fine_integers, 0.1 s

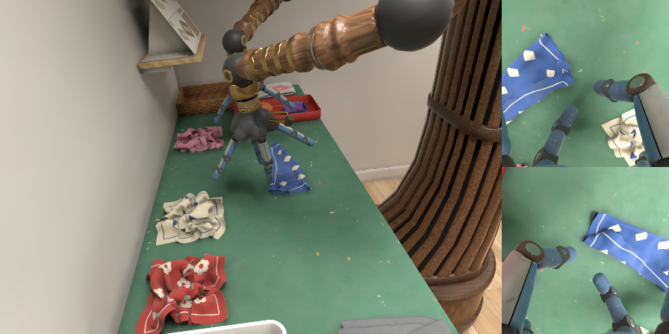R 662 -117 140, -14 0 -99, 16 99 -3, 41, tips 0 -30 179, 146 0 157, 0 31 179, -146 0 157. L 659 222 139, -14 0 -99, -18 98 2, 40, tips 0 30 179, 146 0 157, 0 -30 179, -145 0 159. Base. Camera 705 1048 644, -1 -85 -52, -99 7 -10
66175,-11672,13955,-2432,-29911,212,4099,0,-3005,17886,14585,-16,15718,-42,3054,17948,-14602,-25,15716,65942,22175,13858,2801,-29853,-146,4013,0,2959,17871,14617,1,15738,-12,-3014,17875,-14463,-8,15886,0,0,0

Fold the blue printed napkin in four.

65540,-11385,12575,-4161,-29969,126,4069,0,-3031,17889,14590,-18,15712,-42,3017,17934,-14606,-27,15711,65684,20775,12457,4542,-29922,-182,3977,0,3015,17852,14623,1,15733,-17,-3061,17883,-14635,-8,15715,-3,7,1
